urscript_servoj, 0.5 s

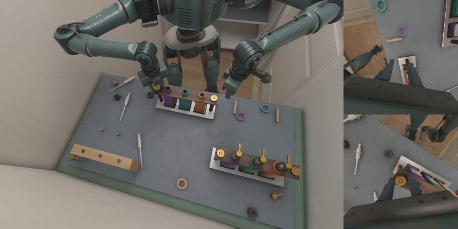R joints 96 65 -93 132 -86 90 -130, 334 -232 150, 0 1 -100, -29 96 0, 35. L joints 103 24 -98 99 102 -86 -64, 439 59 179, 0 1 -100, 68 -73 0, 36. Torso joints 426. Base. Camera 756 -176 783, -40 -2 -91, 16 98 -9
servoj([1.6802, 1.1326, -1.6291, 2.3056, -1.5083, 1.5649, -2.2669]) # right
rq_move(173) # right
servoj([1.8058, 0.4248, -1.7155, 1.7235, 1.7725, -1.4990, -1.1137]) # left
rq_move(172) # left
set_torso([0.426])
set_base([0.000, 0.000, 0.0000])

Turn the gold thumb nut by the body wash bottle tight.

servoj([1.6840, 1.1283, -1.6393, 2.3039, -1.5116, 1.5635, -1.1228]) # right
rq_move(206) # right
servoj([1.8039, 0.4248, -1.7168, 1.7240, 1.7706, -1.4972, -1.1134]) # left
set_torso([0.427])
